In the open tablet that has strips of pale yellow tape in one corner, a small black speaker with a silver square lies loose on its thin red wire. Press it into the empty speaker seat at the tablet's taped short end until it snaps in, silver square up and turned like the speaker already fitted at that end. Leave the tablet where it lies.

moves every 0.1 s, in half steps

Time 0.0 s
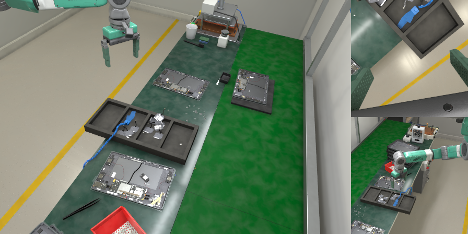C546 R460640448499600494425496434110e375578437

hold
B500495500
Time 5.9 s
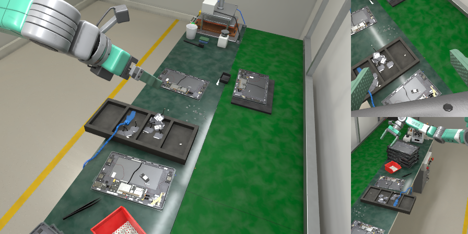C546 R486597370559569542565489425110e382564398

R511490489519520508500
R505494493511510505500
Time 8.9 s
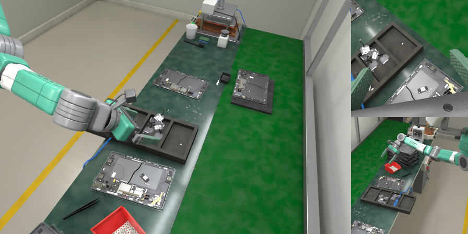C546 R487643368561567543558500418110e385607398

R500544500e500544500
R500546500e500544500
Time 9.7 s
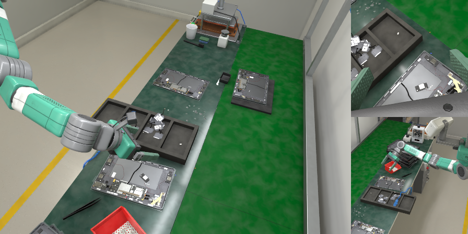C546 R487661368561567543558500418110e385625398

R500544500e500542500
R500540500e500540500
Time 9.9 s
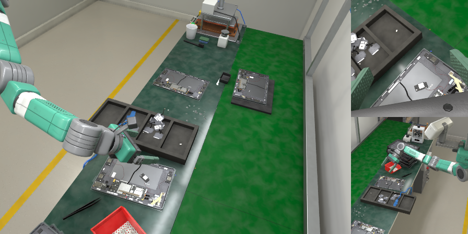C546 R487665369561567543558500419110e385629399

R500542500e500542500
R500540500e500542500
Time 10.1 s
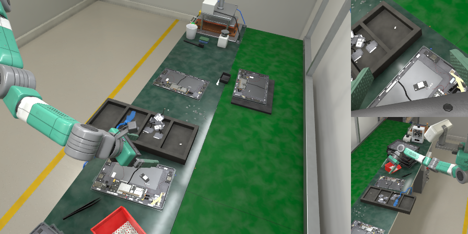C546 R487669368561567543558500418110e385633399

R500540500e500542500
R500542500e500542500
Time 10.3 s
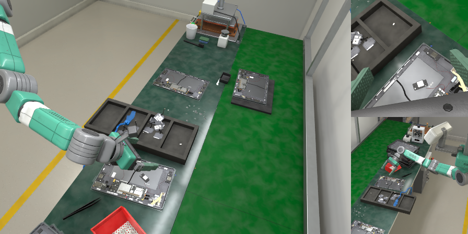C546 R487674368561567543558500418110e385638399

R500542500e500542500
R500542500e498542500
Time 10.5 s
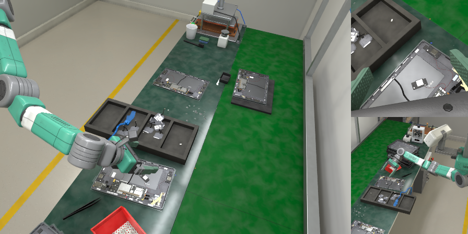C546 R487678368561567543558500419110e385642399

R500542500e500542498
R500540500e500542498
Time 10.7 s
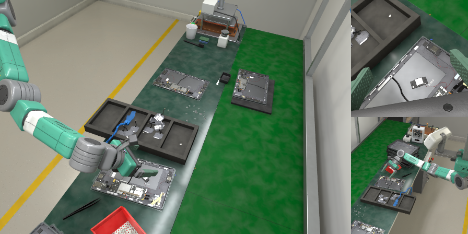C546 R487682368561567543558500418110e385647398

R500538500e500542498
R500530500e500540498
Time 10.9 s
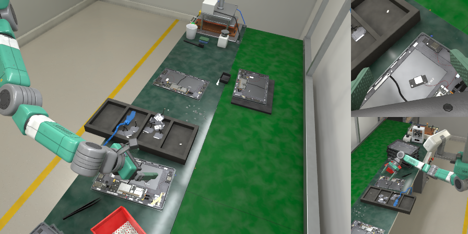C546 R487687368561567543558500418110e385651398

R500522500e500530500
R500516500e500518500
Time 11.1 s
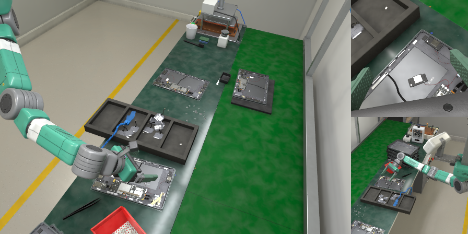C546 R487689368561567543558500419110e385655398

hold
hold
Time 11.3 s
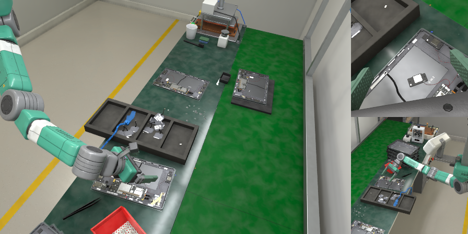C546 R487690369561567543558500419110e385655398

hold
hold
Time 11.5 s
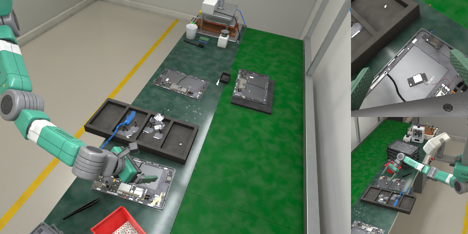C546 R487690368561567543558500419110e385655398

R500520498498500502460
R502538498498500504460
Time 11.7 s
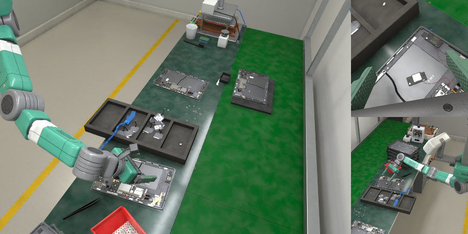C546 R487692368560568542558500418089e385655398

R502554498498498504460
R500560498496498504468
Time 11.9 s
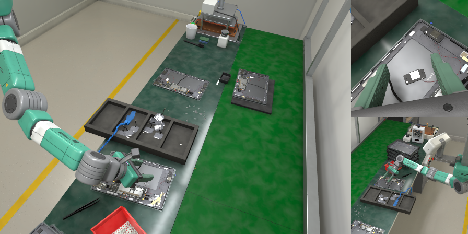C546 R487698368559569543559500419049e387655399

R500552500
R500538500498500502500
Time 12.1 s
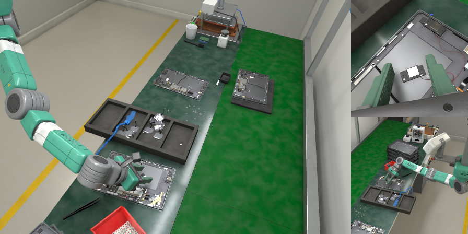C546 R487703368558570542559500419046e388656400

R500522500498500502500
R502510498
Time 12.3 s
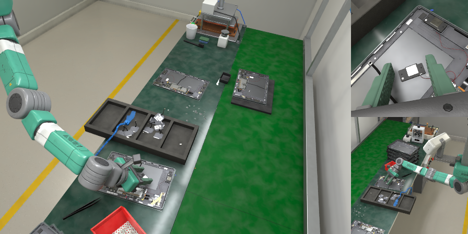C546 R487705368557570542559500419046e389656401

hold
R500502500
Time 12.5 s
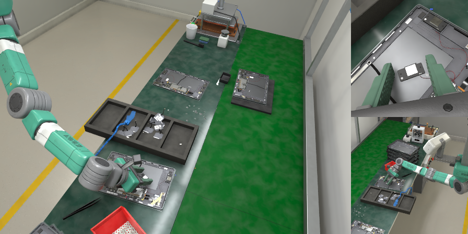C546 R488705368557571542559500419046e390655401

hold
hold
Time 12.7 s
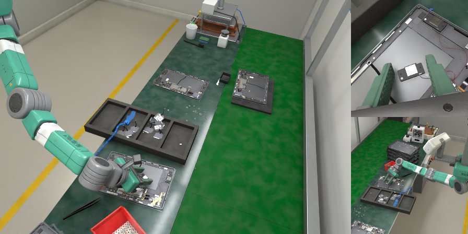C546 R488705368557571542559500419046e390655401

R500502500500500500488
hold
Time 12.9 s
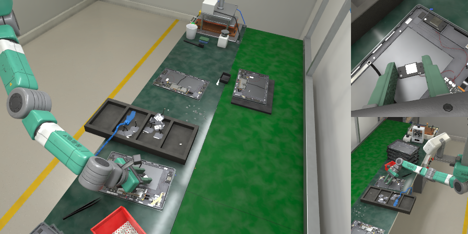C546 R488705368557570542559500419036e390655401

hold
R500502500500500500496
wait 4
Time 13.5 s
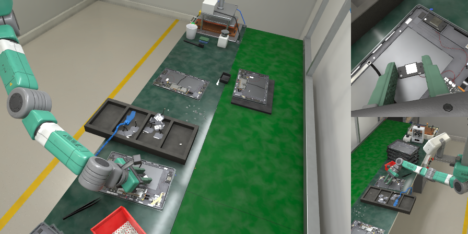C546 R488705368557570542559500419036e390655401

R500498500498508502500e481510490
R504494498498516504500
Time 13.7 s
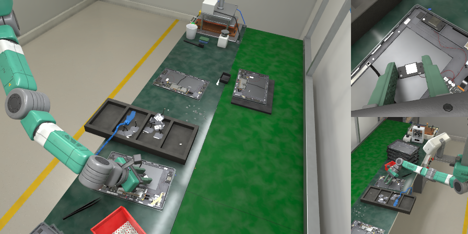C546 R488705368558572539556500417036e388656400

R508490495498524504500
R517488492498532504500
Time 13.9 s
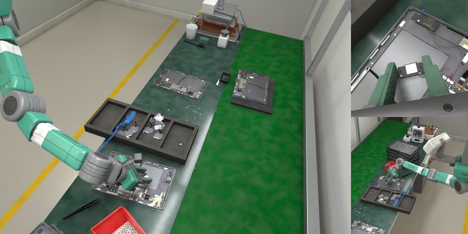C546 R489704367560573533548500412036e385658400

R523488489498536504500
R529490485498536502500
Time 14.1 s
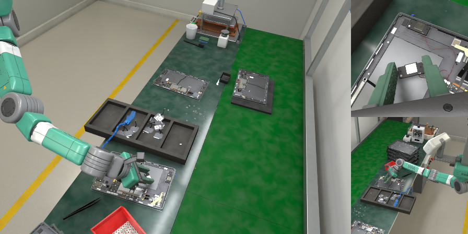C546 R491703366563574525536501407036e383660399

R532492482498536502500
R536494480498538500500
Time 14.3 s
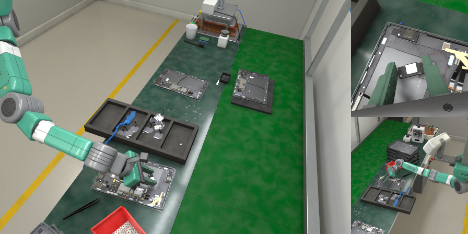C546 R495702364565574516523501403036e383660399

R536496480498536500500
R536498480498536498500
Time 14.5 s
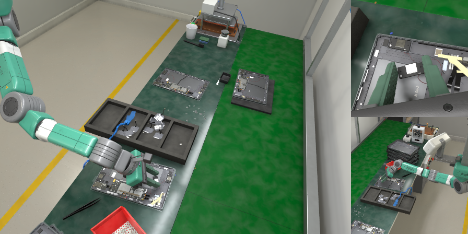C546 R498702362566575507511500401036e384660400

R534500480498538498500
R530502483500538496500
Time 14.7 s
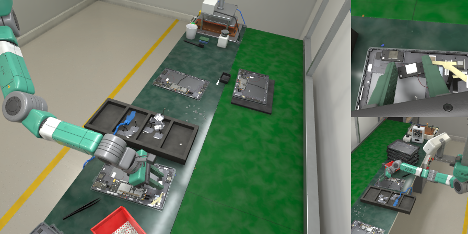C546 R502702360567574498497500400036e385660401

R527504485500536496500
R523504487499534494500e512520519
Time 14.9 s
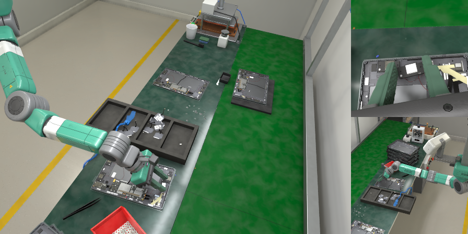C546 R505702358568573489484500401036e386660402

R515504492499530494500e514542535
R508504497499526494500e520558552
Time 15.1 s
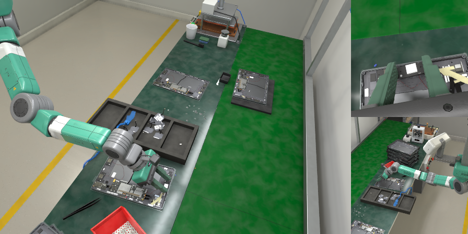C546 R506702357568571482474501403036e388664405

R502506496500518496500e517546544
R498506496498510498500
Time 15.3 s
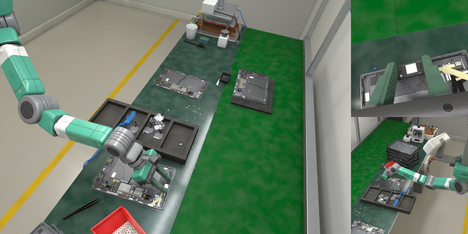C546 R506703357568570478469501405036e390669410

R498504496e503512512
hold
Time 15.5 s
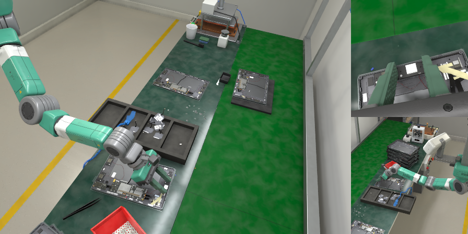C546 R506703357568570477468500405036e390670411

hold
hold
R500502500
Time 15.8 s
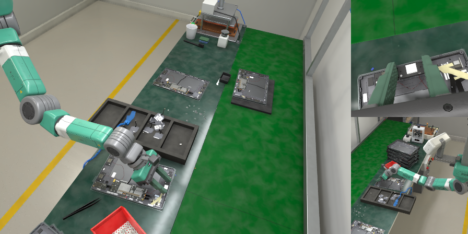C546 R506703357567570477468500405036e390670411

hold
R502504502
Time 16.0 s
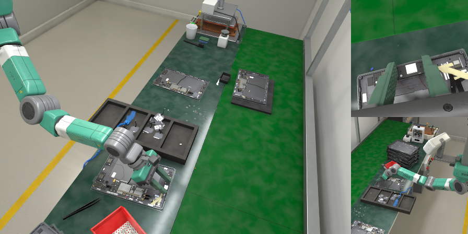C546 R506704357568570477468500405036e390670411

R500504500
R500504500
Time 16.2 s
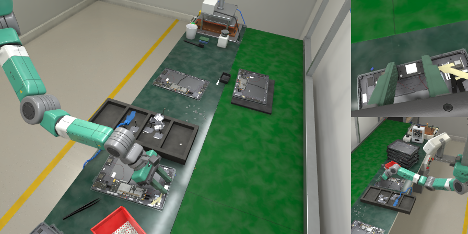C546 R506704357568570477468500405036e391670411

R500504500
hold
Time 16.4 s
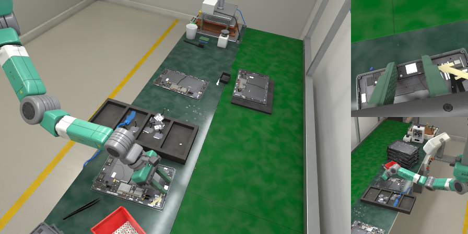C546 R506704357568570477468500405036e391671411

hold
R500502500500500500510
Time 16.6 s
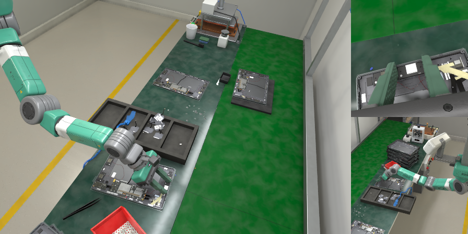C546 R506704357568570477468500405037e391671411

R500502500500500500505
hold
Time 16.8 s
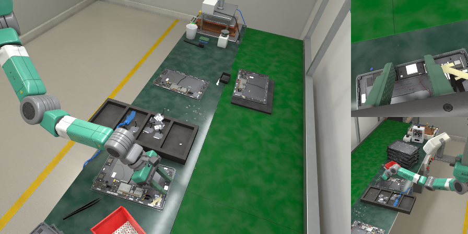C546 R506704357568570477468500405041e391671411

hold
R498500500
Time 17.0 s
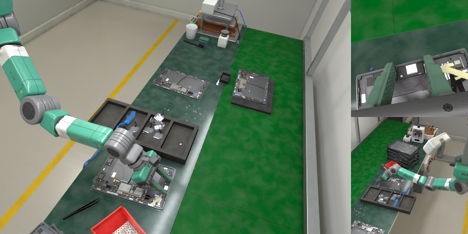C546 R506704357568570477468500405041e391671411

R500496500
R500494500
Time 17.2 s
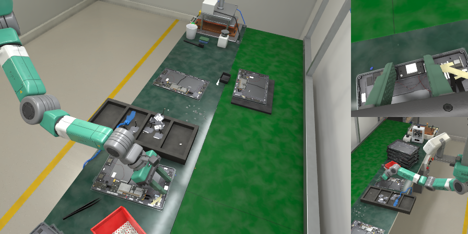C546 R506704357568570477468500405041e390671411

hold
hold
hold
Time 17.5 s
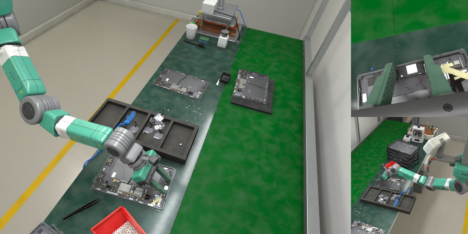C546 R506704357568570477468500405041e390670411

R500498500500500500475
hold
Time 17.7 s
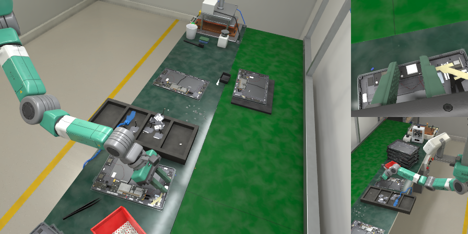C546 R506703357568570477468500405019e390670411

R500500500
hold
R500502500
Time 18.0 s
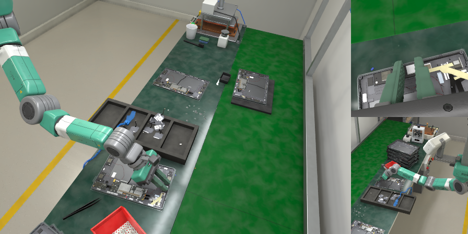C546 R506703357568570477468500405016e390670411

R502504500
R502506500
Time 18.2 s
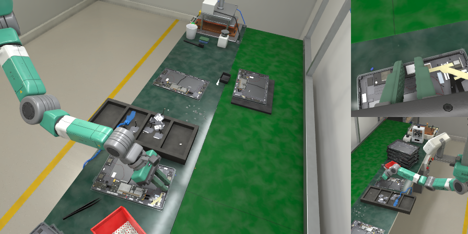C546 R506704357568570477468500405016e391670411

R500506500
R498508500
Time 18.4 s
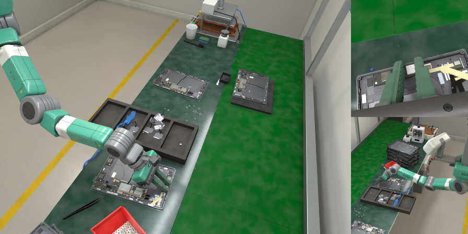C546 R506704357568570477468500405016e391670411

R498510500
R498510500
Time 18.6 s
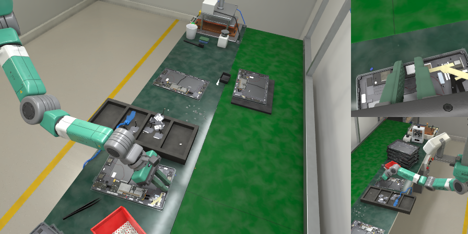C546 R506704357568570477468500405016e390671411

R496512502
hold
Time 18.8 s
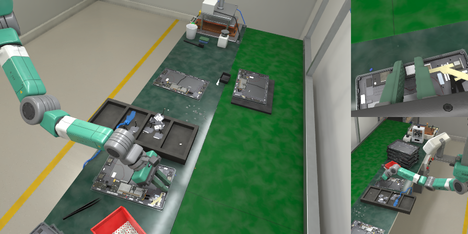C546 R506704357568569477468500405016e390671411

R496514502
hold
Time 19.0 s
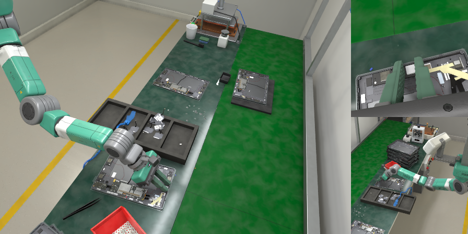C546 R506704357568569477468500405016e390671411

hold
hold
R498504502
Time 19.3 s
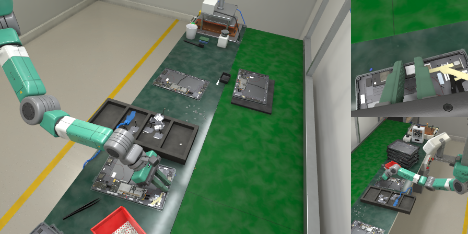C546 R506704357568569477468500405016e390671411

R500494502502500504540
R500476502500498502540
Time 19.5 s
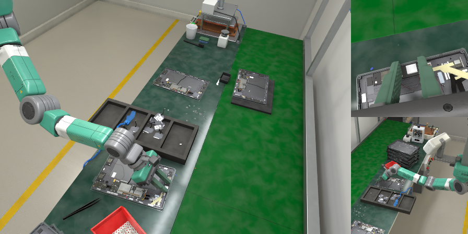C546 R506703357567570478468500405035e391670411

R496456502500496500540
R482444504500494500540
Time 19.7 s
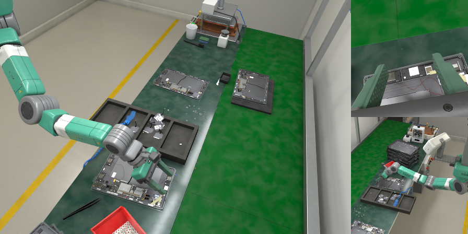C546 R506698357568570479470500405074e390669410

R469440509500492500540
R459440515500490500525
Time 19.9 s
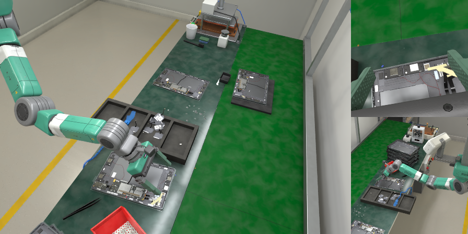C546 R502692358569570480473500404109e387670408

R455448515500492500500
R463462510500494500500
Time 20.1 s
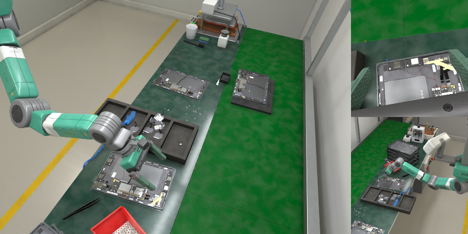C546 R497686360569570482475500403109e383671407

R481482506
hold
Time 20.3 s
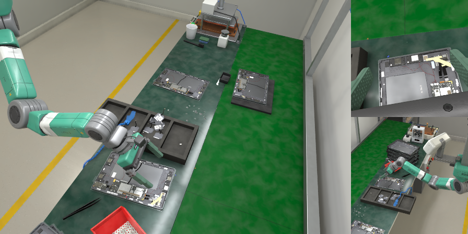C546 R496685361569570483476500403109e381672406

R498500500
hold
